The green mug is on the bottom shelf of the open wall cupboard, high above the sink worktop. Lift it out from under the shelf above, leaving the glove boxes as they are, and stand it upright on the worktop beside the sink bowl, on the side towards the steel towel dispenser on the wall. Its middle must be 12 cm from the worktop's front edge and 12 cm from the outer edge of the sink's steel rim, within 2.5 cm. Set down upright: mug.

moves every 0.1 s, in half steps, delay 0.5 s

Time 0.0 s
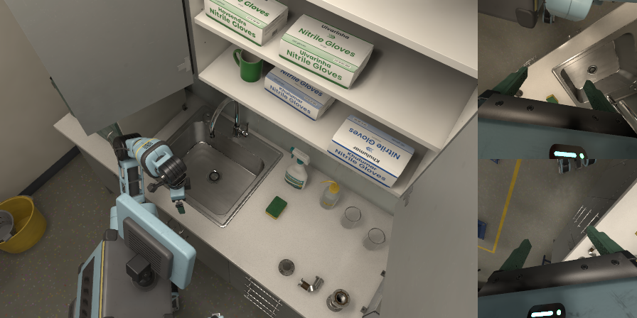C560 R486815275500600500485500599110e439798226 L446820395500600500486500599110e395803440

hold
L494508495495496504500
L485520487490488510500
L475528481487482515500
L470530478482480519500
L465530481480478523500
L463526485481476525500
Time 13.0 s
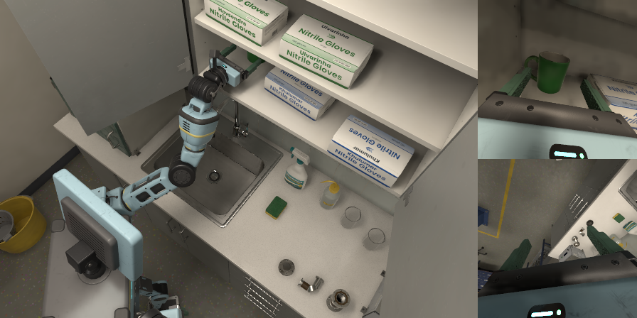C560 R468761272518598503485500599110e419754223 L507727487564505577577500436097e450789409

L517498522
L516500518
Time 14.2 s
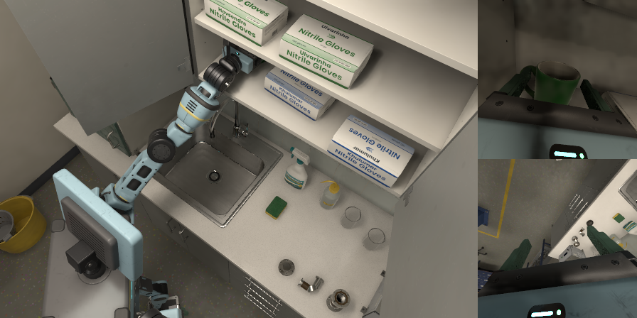C560 R468761272518598503485500599110e419754223 L516728503562502578578500438097e433774423

L502500499500500500460
L501502502500500500460
L501500502500500500490
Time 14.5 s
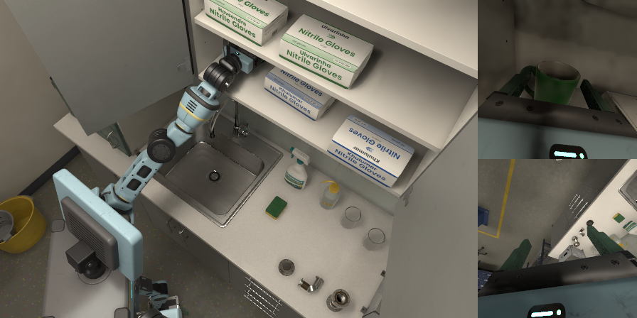C560 R468761272518598502485500599110e419754223 L516728503562502578578500438097e433774424

L501500502500500500490
L496492495499500498490e501500494
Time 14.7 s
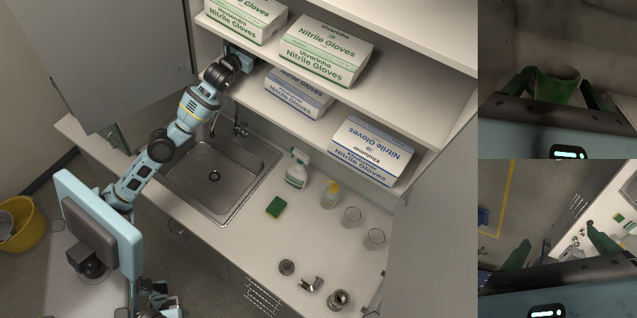C560 R468761272518598502485500599110e419754223 L516728503562502578578500438081e433775423

L489480486e515510486
L485478481e525516483
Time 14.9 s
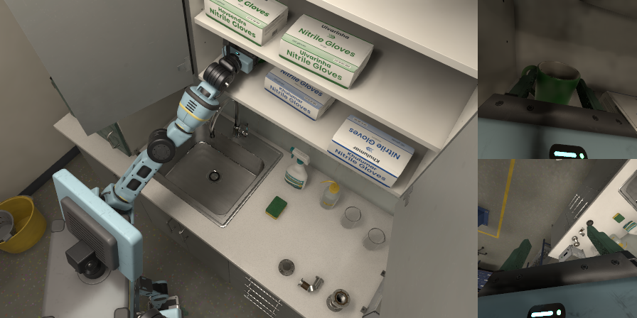C560 R468761272518598502485500599110e419754223 L516728503562502578578500438077e433774423

L493486485e514512489
L496490495e502502496
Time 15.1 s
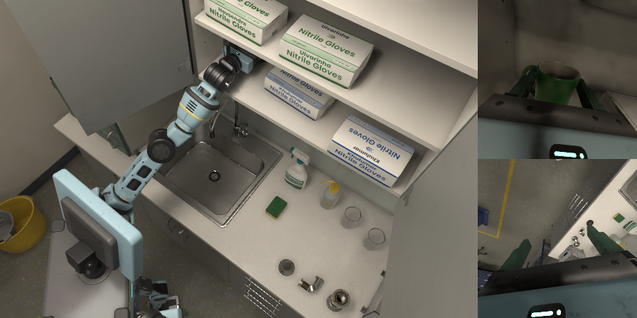C560 R468761272518598502485500599110e419754223 L516728503562502578578500438077e433774424

L501504502501500502500e500504500
hold
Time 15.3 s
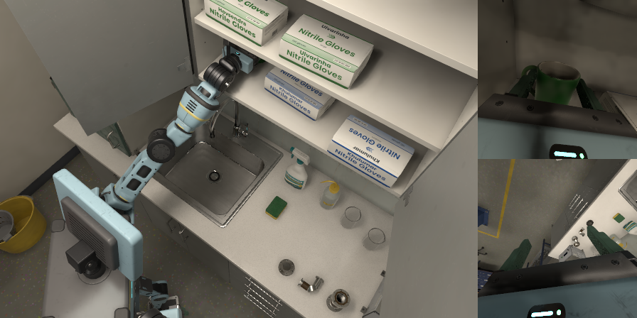C560 R468760272518598502485500599110e419754223 L516727503562502578578499438077e434775422

hold
L492500486
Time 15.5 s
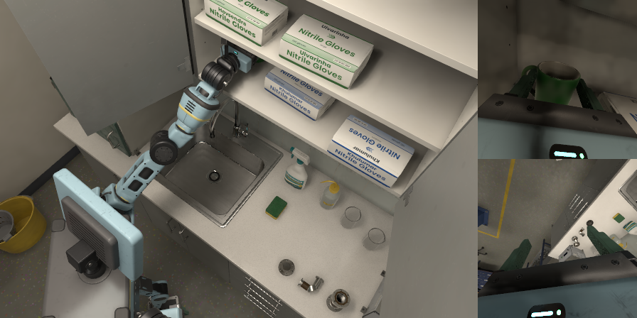C560 R468760272518598502485500599110e419753223 L514725500562502578578499438077e436776421

L479494470
L472494451
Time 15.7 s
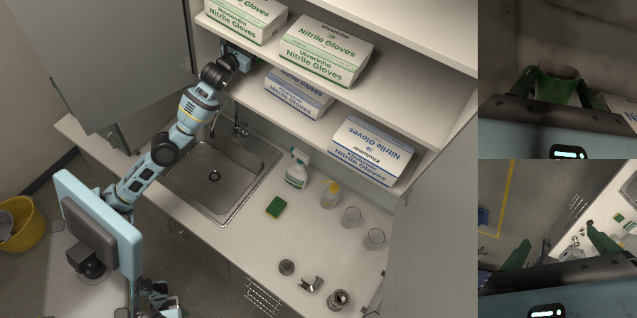C560 R468761272518598502485500599110e419754223 L514725500562502578578500438077e436776421

L462494438
L454494432
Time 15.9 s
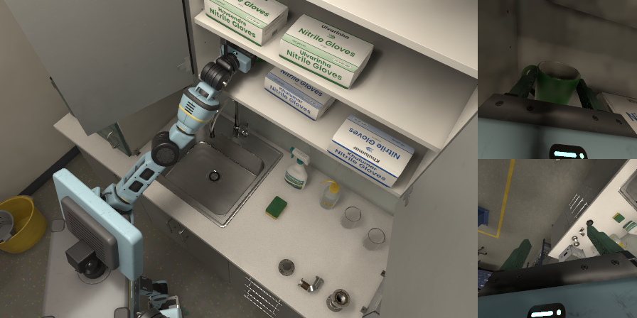C560 R468760272518598502485500599110e419753223 L514725501562502578578500438077e436776421

L453496430
L456498430
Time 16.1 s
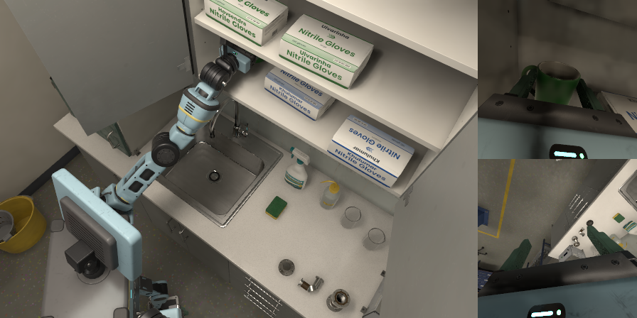C560 R468761272518598502485500599110e419754223 L512724498562502578578500438077e441781418

L460498435
L465498446
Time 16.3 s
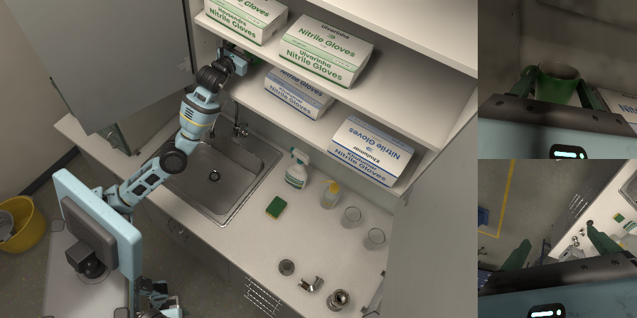C560 R468761272518598502485500599110e419754223 L509724493562502578578500438077e447786413

L470498458
L482498476
